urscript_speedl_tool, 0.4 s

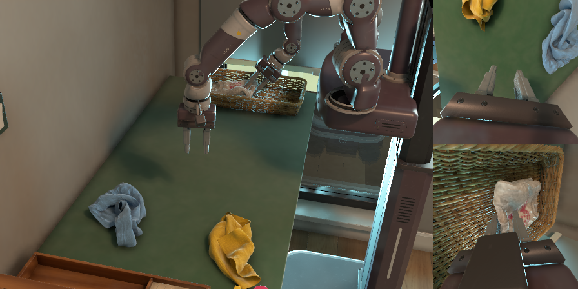R 156 911 1890, -60 80 4, -78 -60 19, 30. L -37 773 1227, 0 100 0, -100 0 7, 40. Base. Camera 1744, 1 53 85, 100 -2 0

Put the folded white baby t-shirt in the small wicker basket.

speedl(in_tool([0.003, 0.007, -0.100, 0.05, -0.18, 0.22]), a=5) # right
rq_move(165) # right
speedl(in_tool([0.000, 0.000, 0.000, 0.00, 0.00, 0.00]), a=5) # left
rq_move(147) # left
set_base([0.000, 0.000, 0.000])
